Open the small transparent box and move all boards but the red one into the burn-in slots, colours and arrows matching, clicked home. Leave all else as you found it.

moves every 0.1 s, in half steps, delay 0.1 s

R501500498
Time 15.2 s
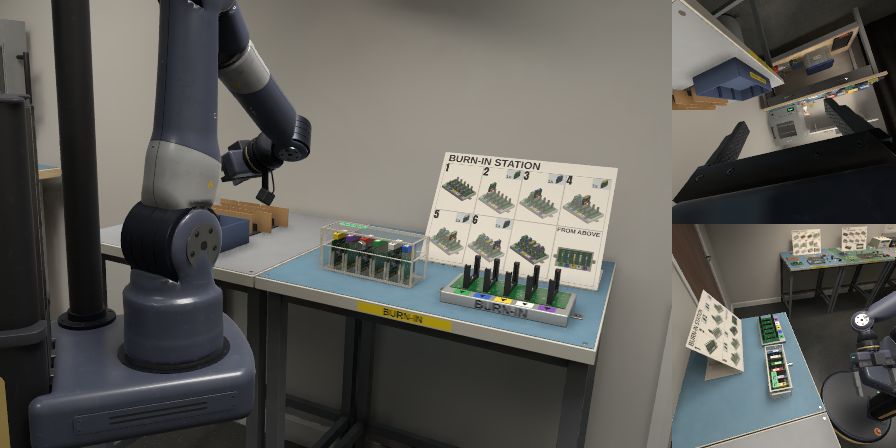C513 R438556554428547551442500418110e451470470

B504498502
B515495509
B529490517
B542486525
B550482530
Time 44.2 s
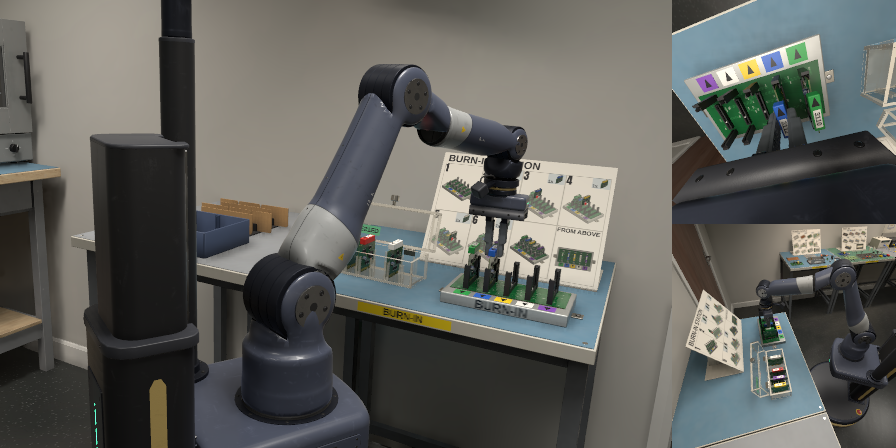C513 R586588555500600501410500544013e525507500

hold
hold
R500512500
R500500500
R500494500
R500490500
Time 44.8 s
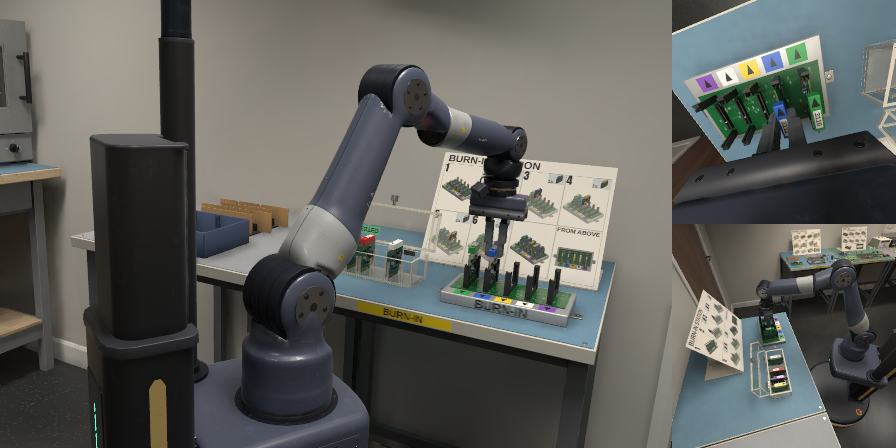C513 R586588555500600501410500544013e525507500

R500488500
hold
hold
R500488500502500501514
hold
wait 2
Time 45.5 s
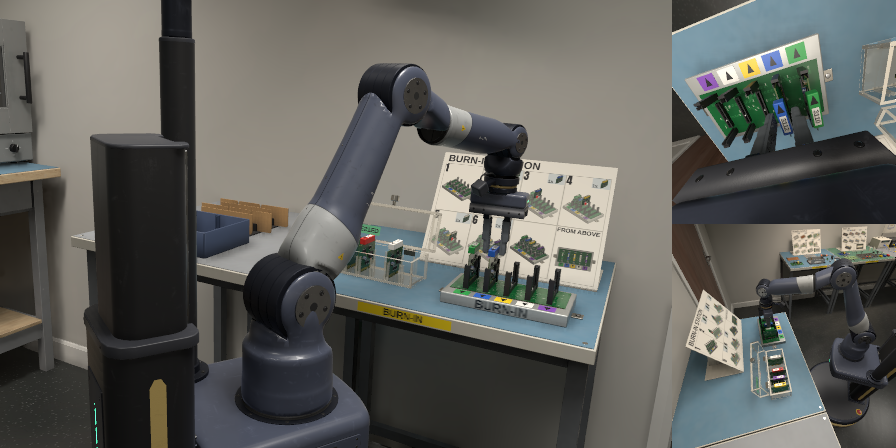C513 R586586556500600502410500544023e524506500

R499486498
R499464498
R487448503501488498500
R467448516505464495500
R444466530509440490500
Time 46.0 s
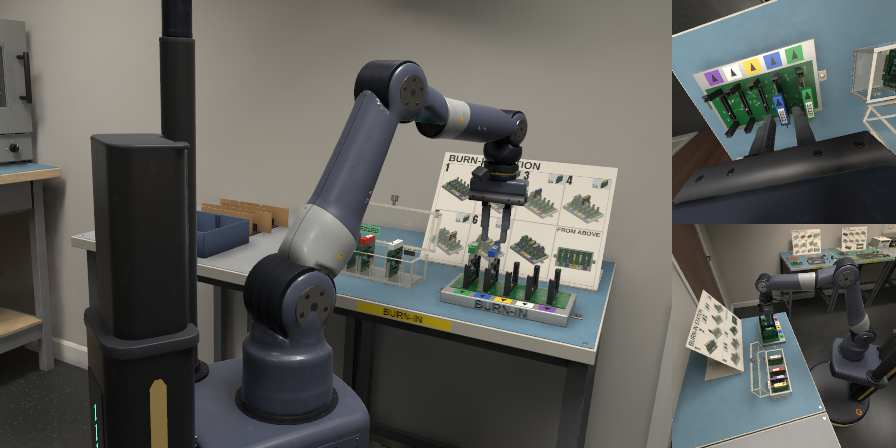C513 R584578556501600502407500537027e523505498

R425488537512420487500
R415500543511408482500
R413504544510406478500
R414504547509408476500
R415504545507408475500
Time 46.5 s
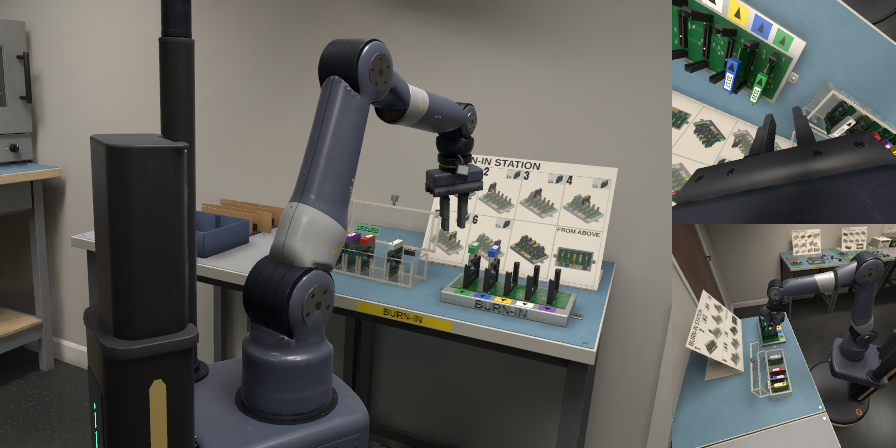C513 R563576567510598517409515463027e508498493

R415504545506408472500
R415502545505408468500
R415502545502410463500
R415504545501412461500
R415504545499414460500
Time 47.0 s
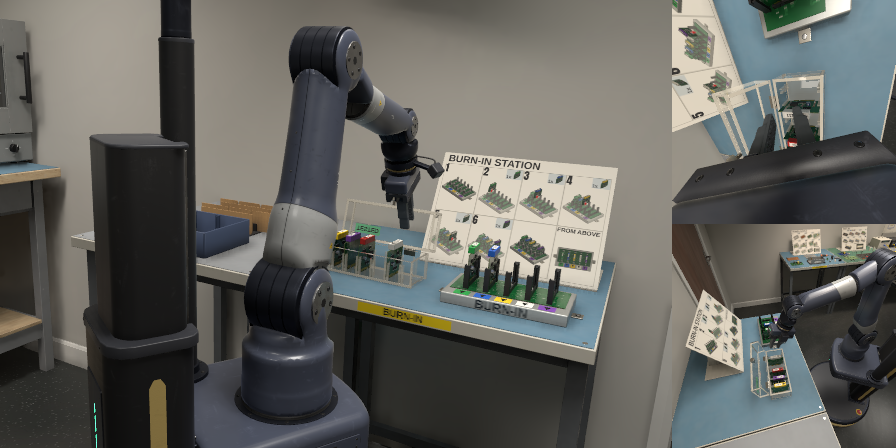C513 R539578579518593533476537410027e497494487

R415502545495416457500
R415502545495416453500
R417502543493418450500
R417504543492420448500
R417504543490424447500
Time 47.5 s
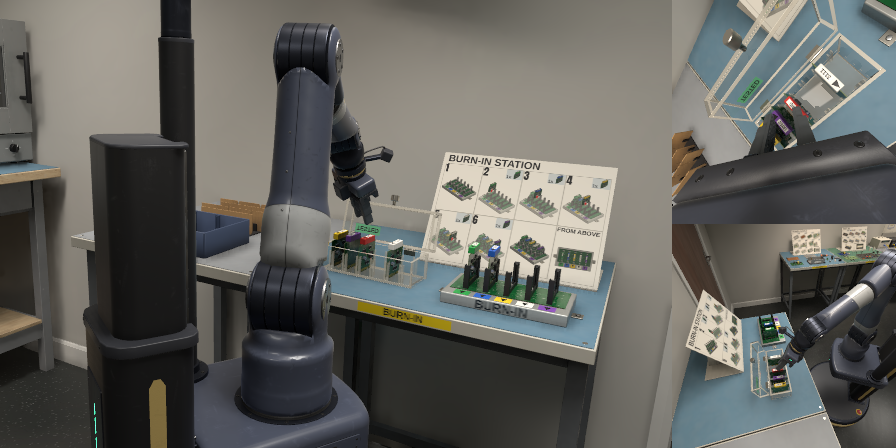C513 R516579591527584547560524424027e490494486

R435514534491440458500
R464528519496468476500
R488528505500490492500
R496514499500498500500
hold
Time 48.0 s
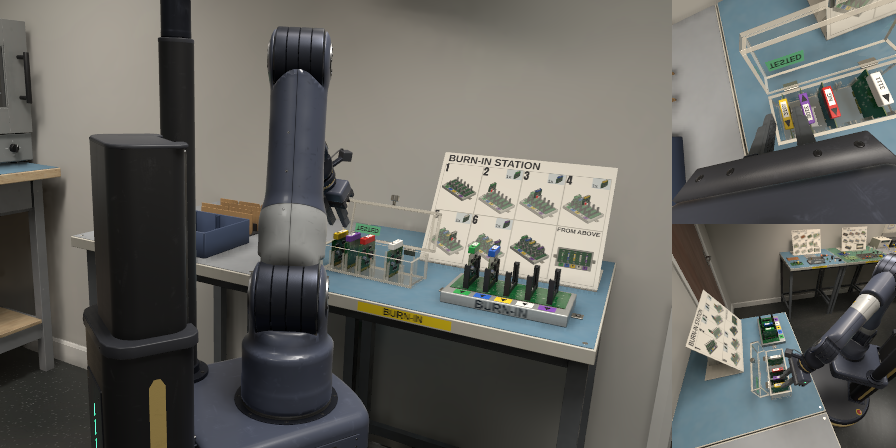C513 R504584597530579554587501450027e487495491

R502498499500500500500
hold
hold
R504512501499500502500
R507524506
R508528508
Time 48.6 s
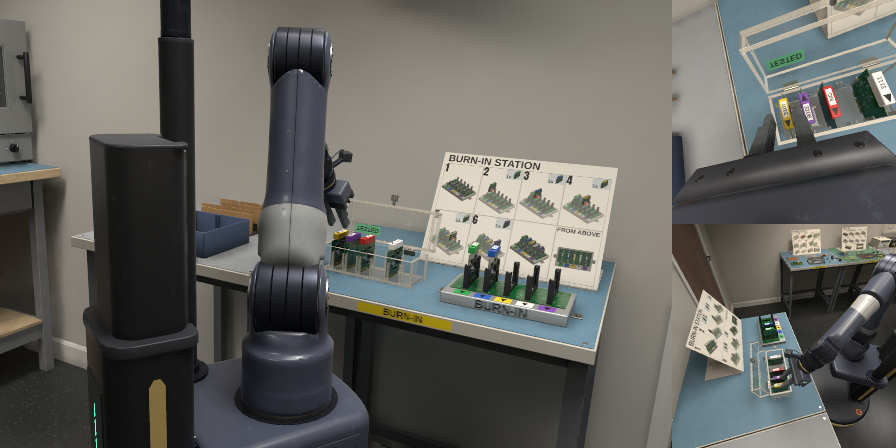C513 R504585597530579554587501451027e487495492

R508524508
R506524508
R505520505
R503512503
hold
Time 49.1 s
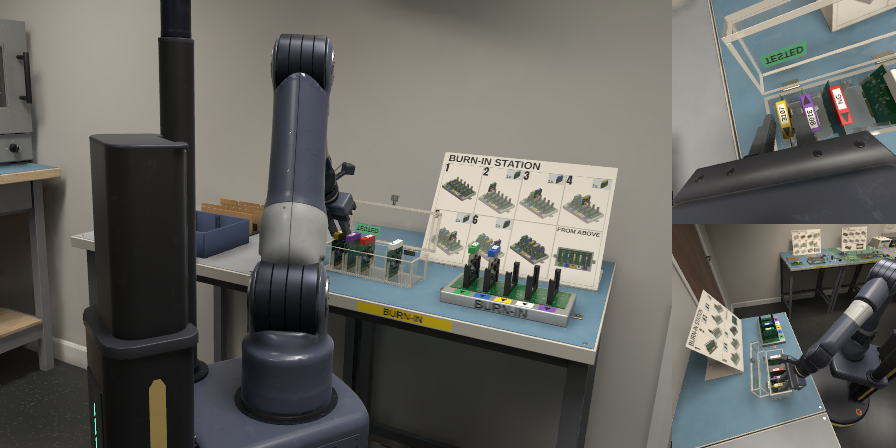C513 R505592599529579553587501451027e487497498

hold
R501498498500500500473
hold
hold
hold
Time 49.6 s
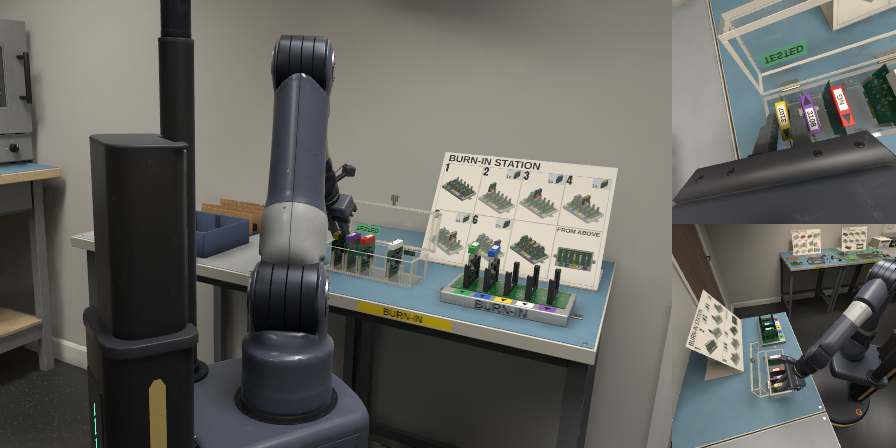C513 R506593600529579553587501451015e487497499

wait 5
R502498499
hold
hold
hold
R501474498
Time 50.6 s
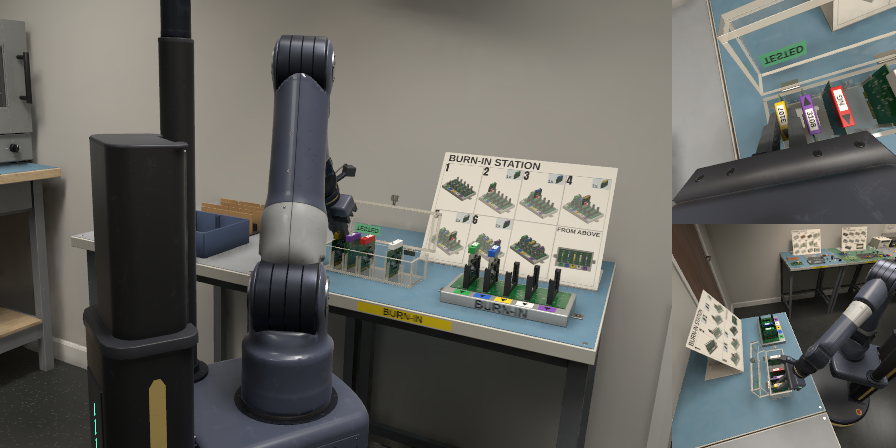C513 R506593600529579553587501451013e488497499

R501444498
R501420496
R501410496
R503404497
R512408493
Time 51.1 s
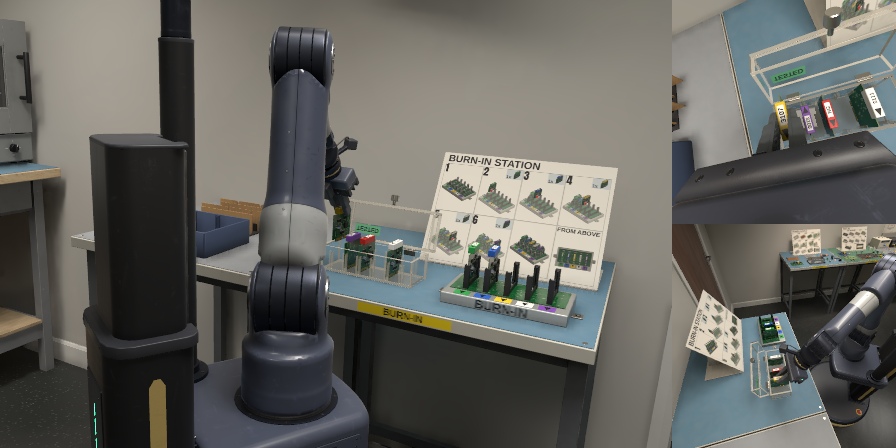C513 R506575600529579554587501451013e487495491

R542436475
R574464456500498500500
R590484446
R592496447
R594500445500498500500
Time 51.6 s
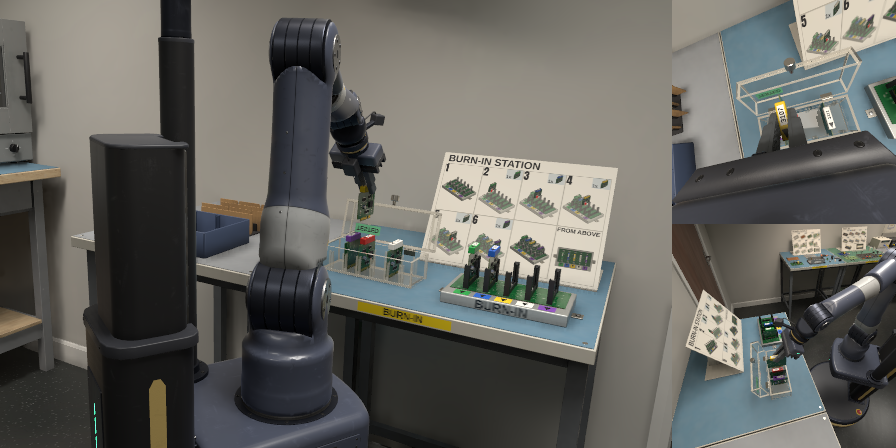C513 R522563591528579554588501452013e489492480

R595500443
R592498445
R594500445499498498500
R594500445
R594500445
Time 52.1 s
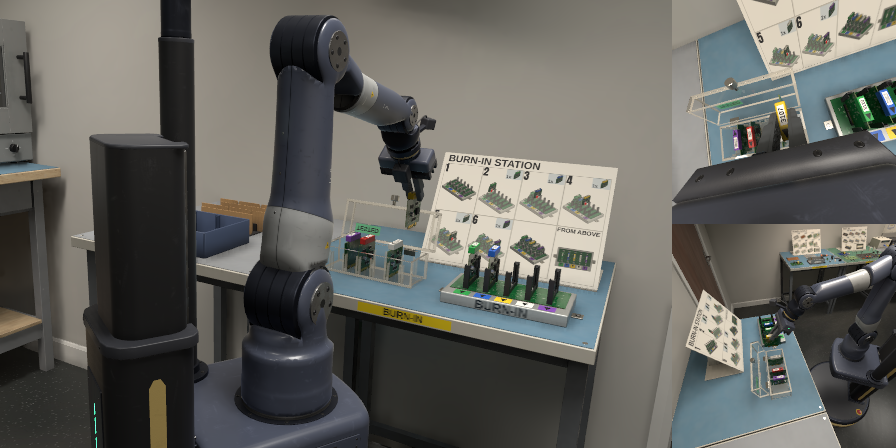C513 R548563578527579555589501454013e491492475

R595500443
R595500443500498500500
R594500445
R592500447
R594500445499498498500
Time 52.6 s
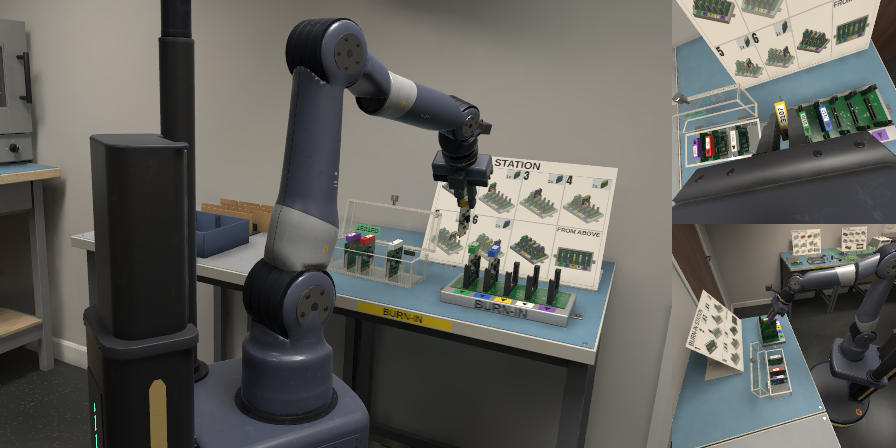C513 R574563564527579555589501455013e497493477

R592502447
R578516453
R558530464500500500500
R535540481
R513542491
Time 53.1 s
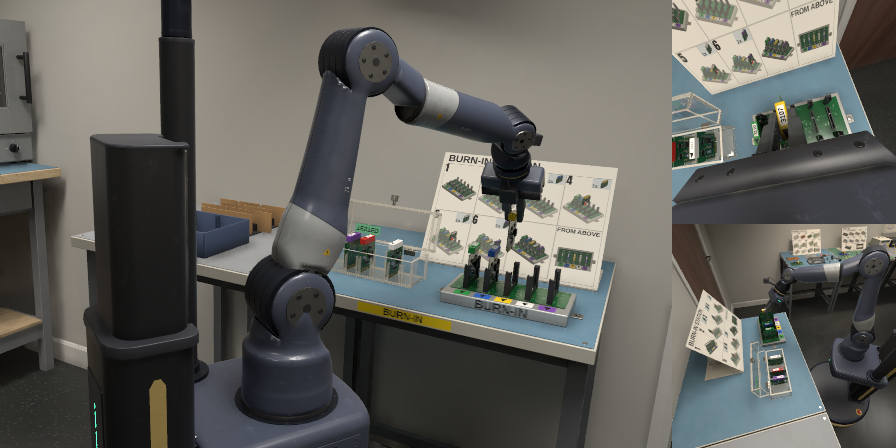C513 R595567553527579555590500456013e509495479

R501526496
R499508498
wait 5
R498500499
hold
hold
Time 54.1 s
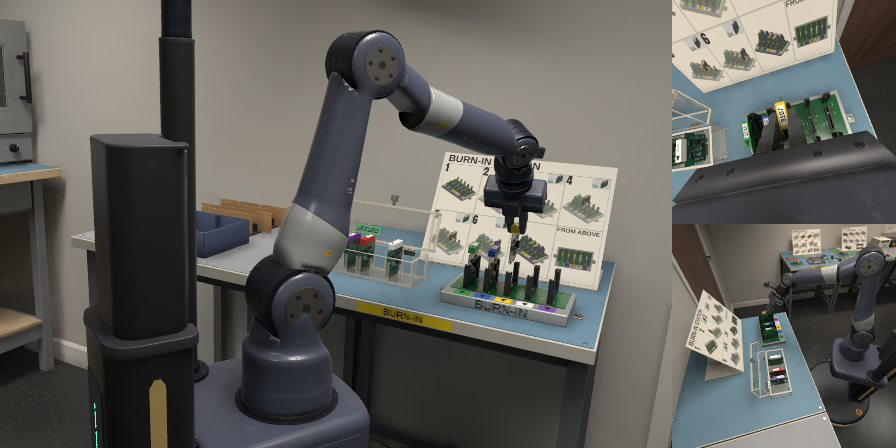C513 R596572552527579555590500456013e511496480

hold
R501506498
R503516497
R503524497502500501500
R501526498
R499532498
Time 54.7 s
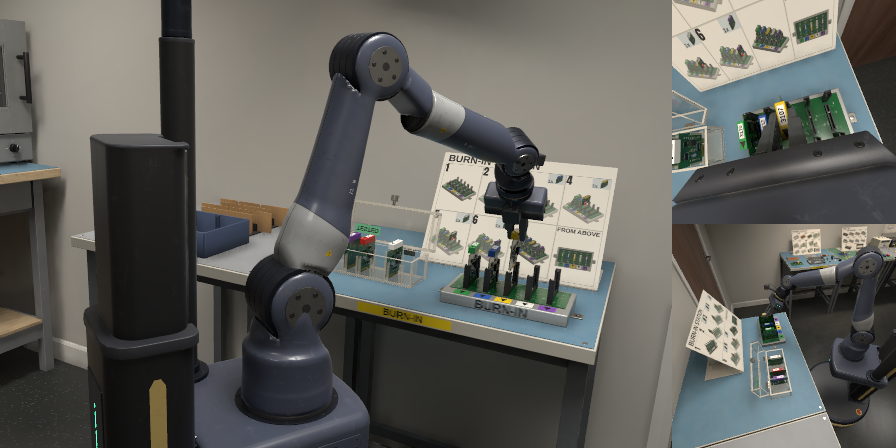C513 R596576552527579556590501456013e512496481

R499540498
R498546501
R498538499
R498532499
R498528499
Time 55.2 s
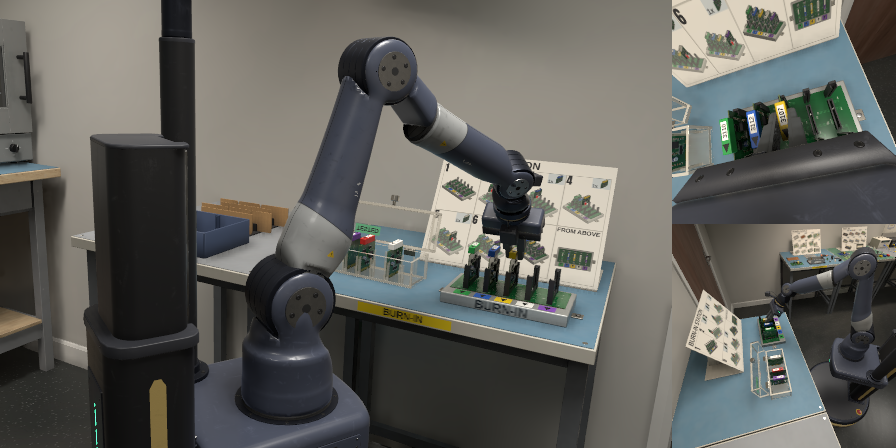C513 R596586552528579555590500455013e516498483

R498524499499498502500
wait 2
R498510501
R498498499
R498492499
R498488499
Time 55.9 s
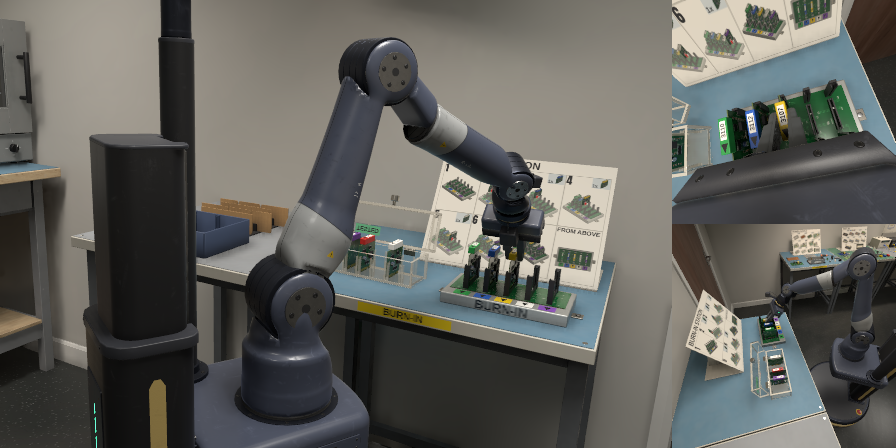C513 R596587552528579555590500456013e516498483

hold
hold
R498488499499498502514
hold
hold
hold
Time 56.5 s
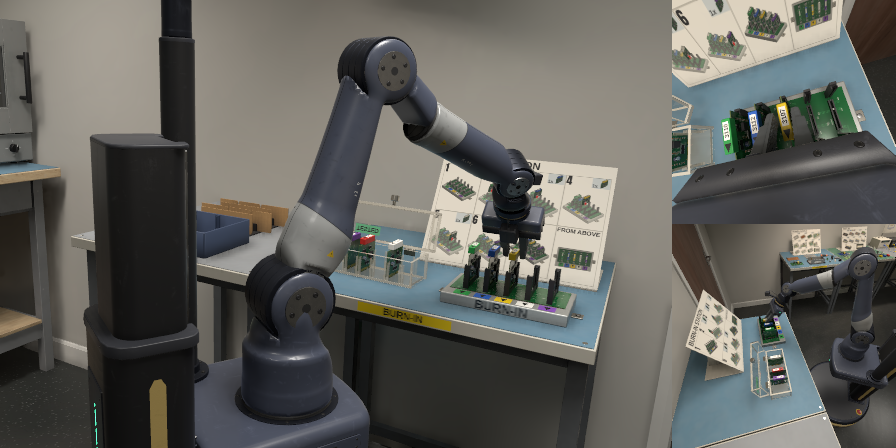C513 R596585552527579556590500456027e516498483

R501486498500500500500
R499462498
R481450503
R449452511500502500500
R420468517
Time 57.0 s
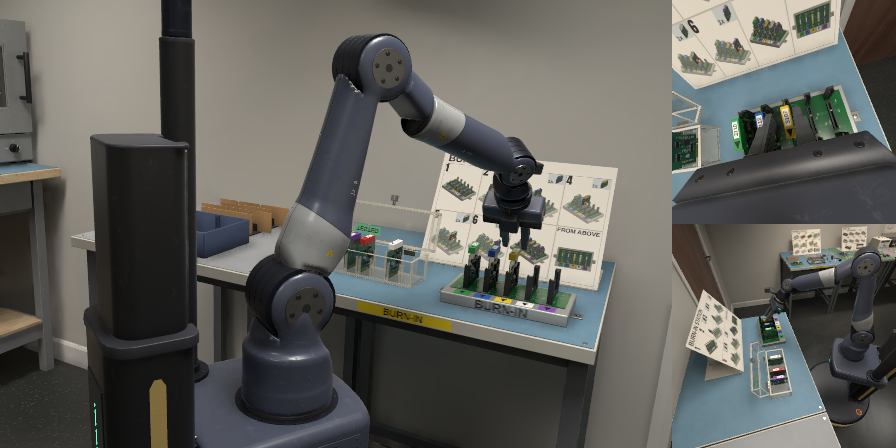C513 R595579552527579556590500456027e512496481

R403490519500502500500
R397506521
R395510525502502501500
R398508532501504502500
R401508541
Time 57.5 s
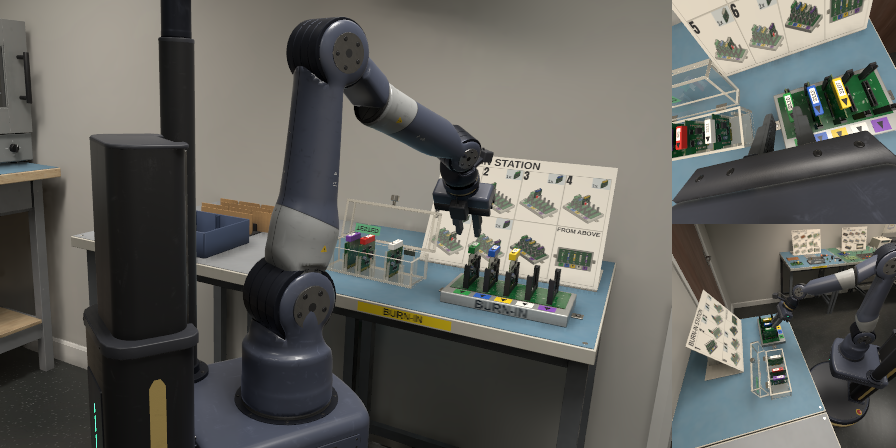C513 R569576558528579555589500454027e496492475

R407510551500502500500
R412510561500502500500
R417510566499502502500
R423510566501502502500
R440518550
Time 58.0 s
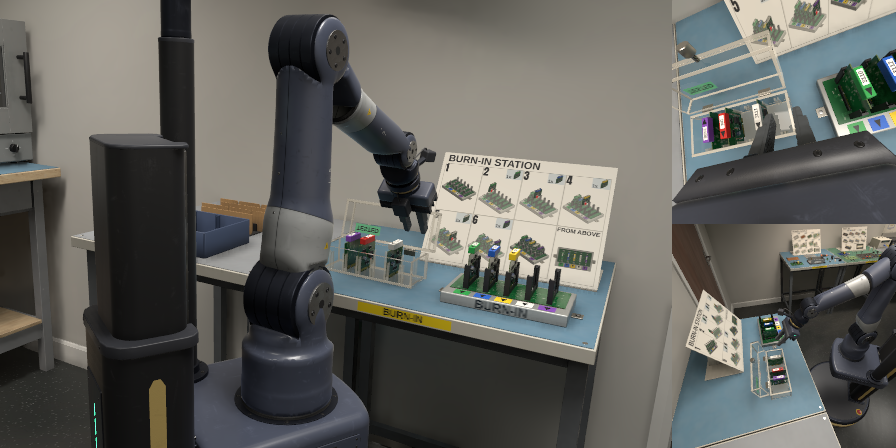C513 R544579572529579554588501452027e491492475

R468530526
R487530511
R498516501
R501504498500500500500
hold
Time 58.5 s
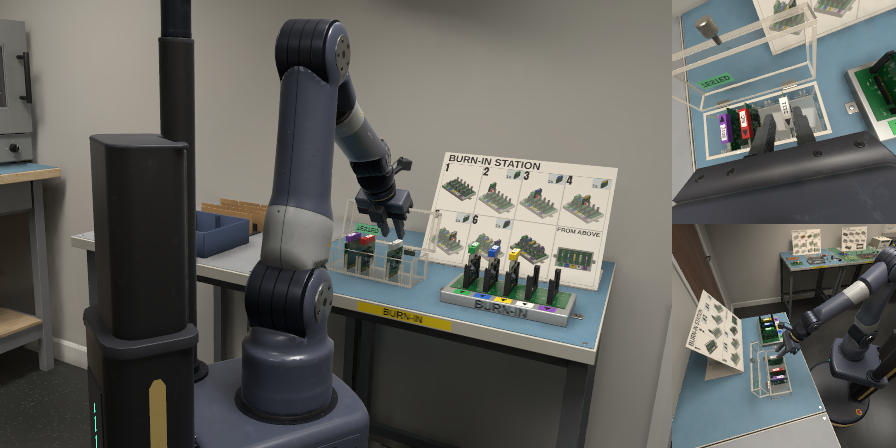C513 R535585579529579554587501451027e492493480

hold
R505514505500502500500
R511528511
R511534513
R509532511
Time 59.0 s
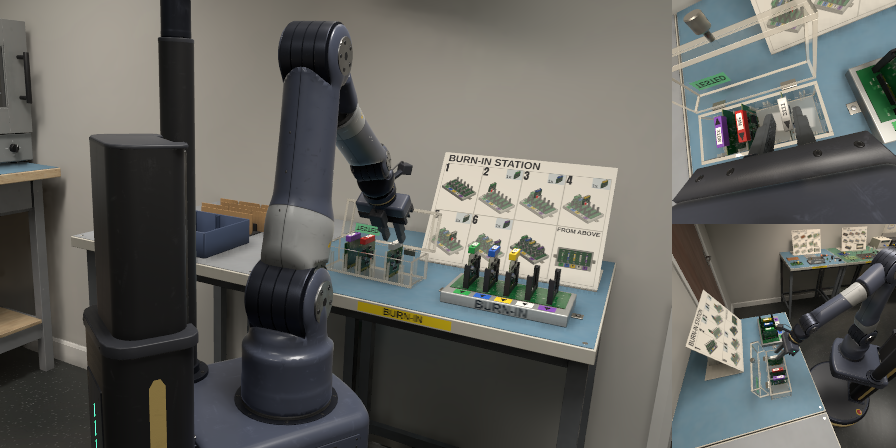C513 R536588580529579553587501450027e493493484

R505520505
hold
hold
R500498500500500500473
hold
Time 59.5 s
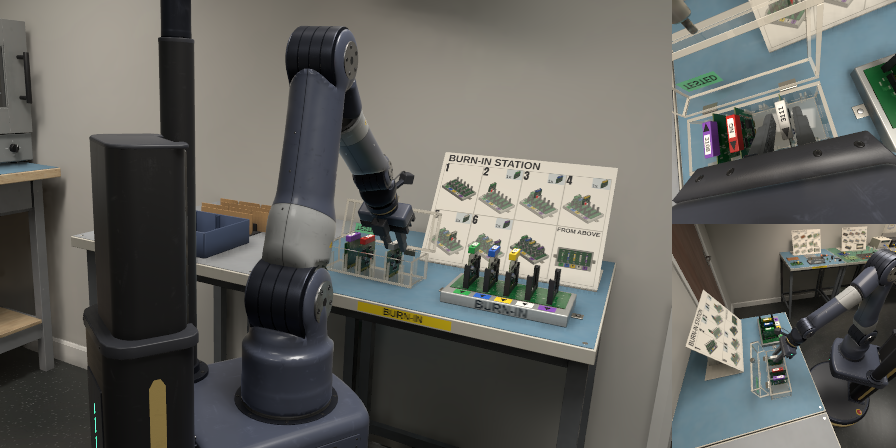C513 R537593582530579553587501450027e495494488

hold
hold
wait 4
R501500496
hold
hold
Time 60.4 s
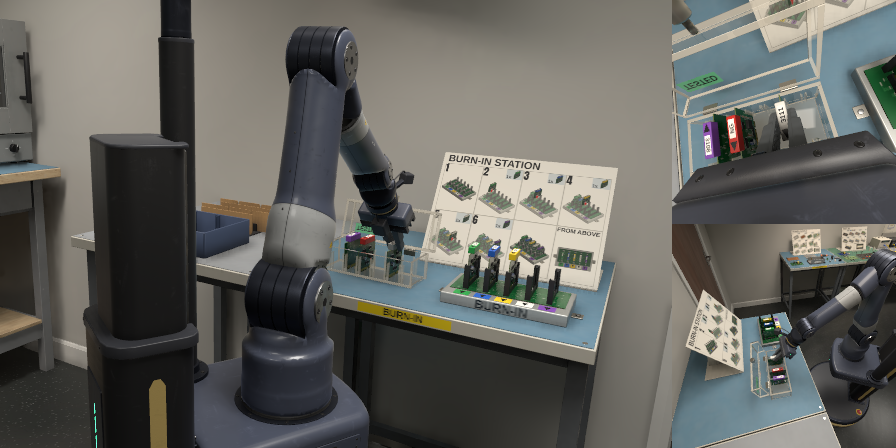C513 R537593582529579553587501450013e495494488

hold
R501476496
R501448496
R503422497
R502412499
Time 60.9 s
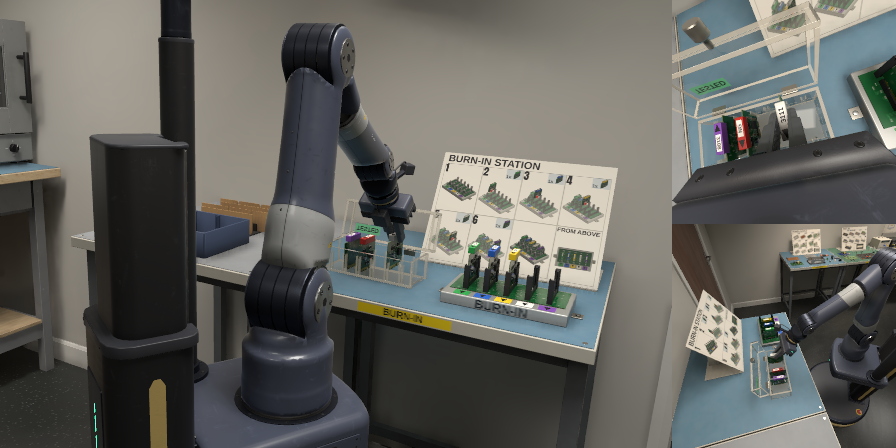C513 R537585582529579554587501450013e494494485

R501406498501500498500
R505406495
R527420485
R552438471
R571464460500498500500
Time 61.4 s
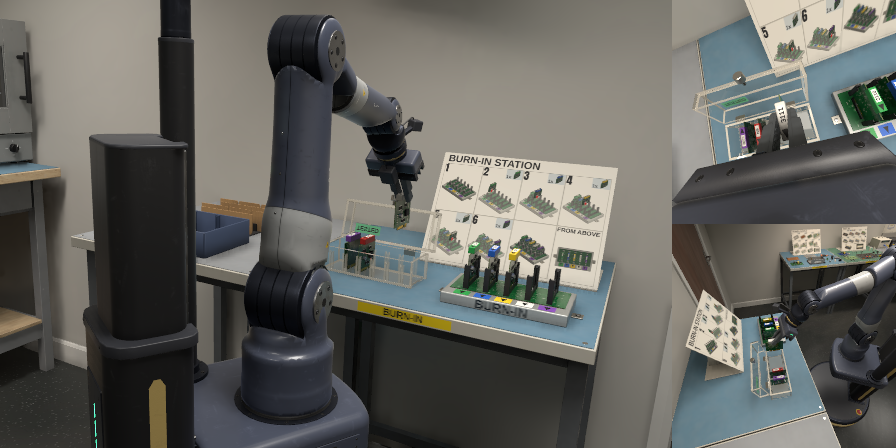C513 R541562580530579554587501451013e490492475

R584488453
R591498449500498500500
R592500447500498500500
R591500449500498500500
R591500449501498498500
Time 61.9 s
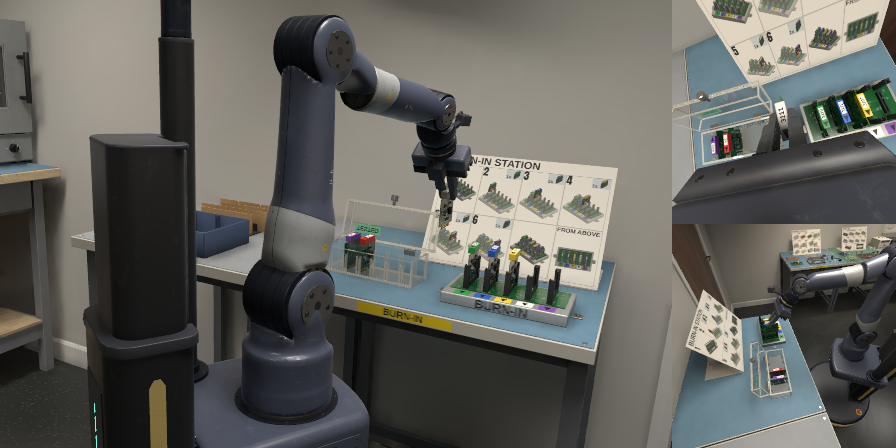C513 R565559568528579555588502453013e493492474

R589498448501498498500
R589498448500498500500
R591500449
R589502450500498500500
R584506453
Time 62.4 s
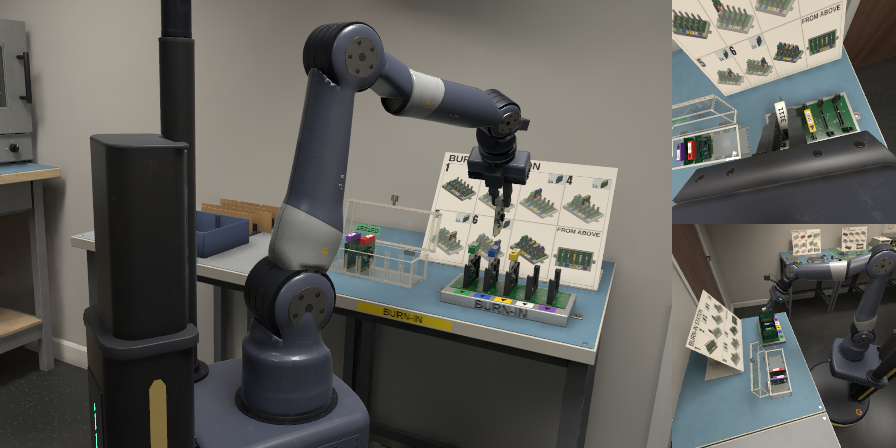C513 R587559556527579555589502455013e503494478

R576516457501498498500
R555534468
R533548480
R513548491
R504542495498500499500
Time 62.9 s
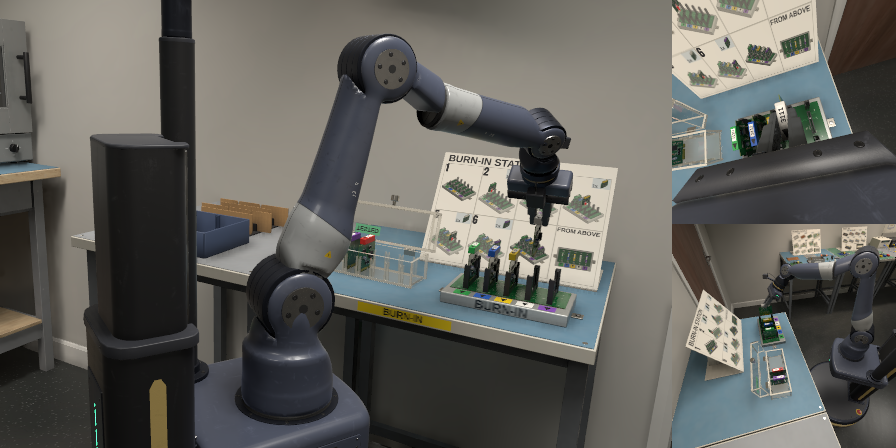C513 R606568547527578556590501456013e515497480

R499526498
hold
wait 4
R498498499
hold
hold
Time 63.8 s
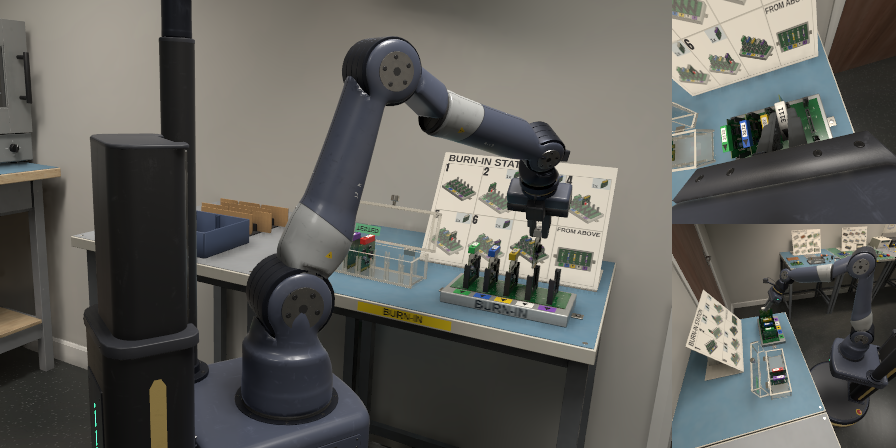C513 R606573547527579555590501456013e517498481

R500498500
hold
R498500499
R500508500
R500516500502500501500
R500522500
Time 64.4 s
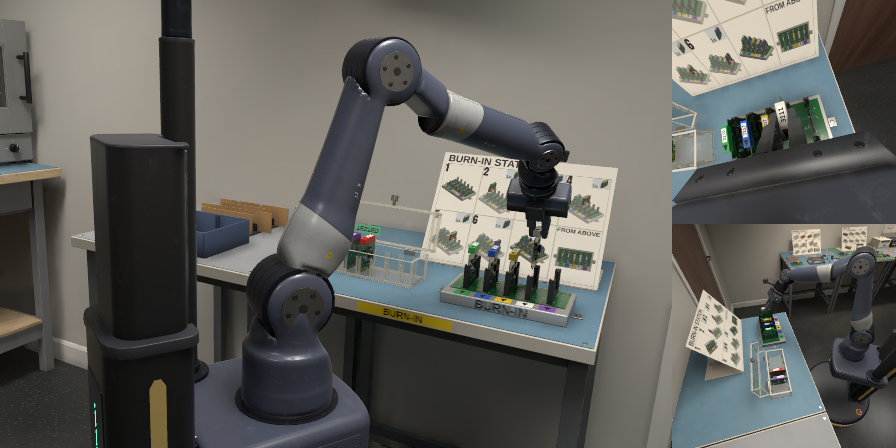C513 R606573547527579555590501456013e518498481

R500526500
R498534499
R498542499
R500544500
R498536499
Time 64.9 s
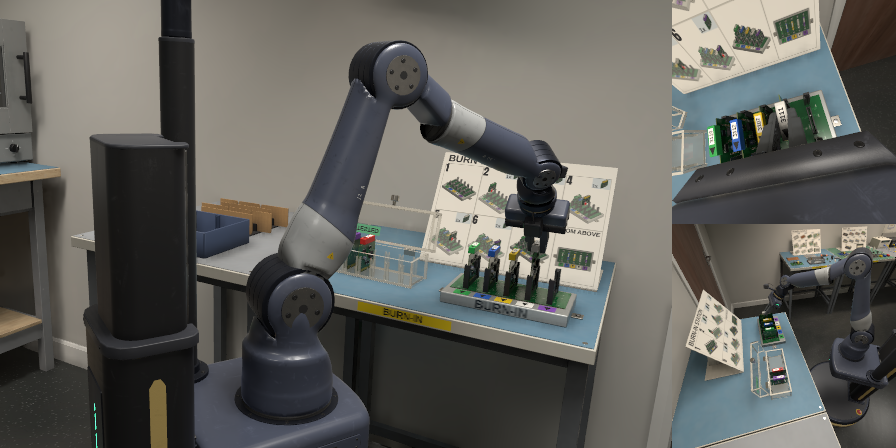C513 R606582547527579556590501456013e520499482

R498532499
R498528499
R498524501
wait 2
R498512501
R498498501
